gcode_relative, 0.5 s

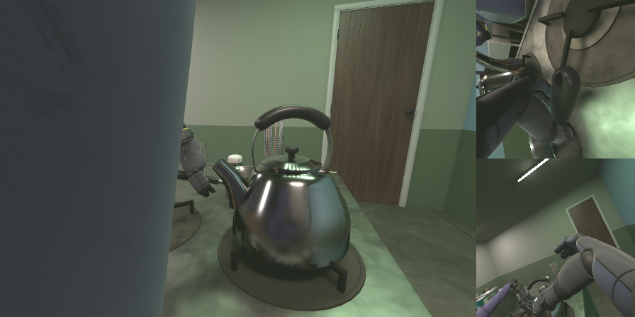R 452 -33 355, -36 91 -22, 82 41 39, 83, tips 17 -11 104, 26 92 107, 7 92 107. L 405 592 60, 60 18 -78, 14 94 32, 52, tips 18 -6 105, 26 -74 107, 7 -74 107. Camera 215 82 247, 49 85 -22, 87 -50 0

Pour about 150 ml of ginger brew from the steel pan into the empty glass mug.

T2 G91 G1 X-2.6 Y-20.6 Z0.1 A0.1 B0.0 C2.5 S50.0
T2 M100 (thumb) -1.1 -0.7 0.0
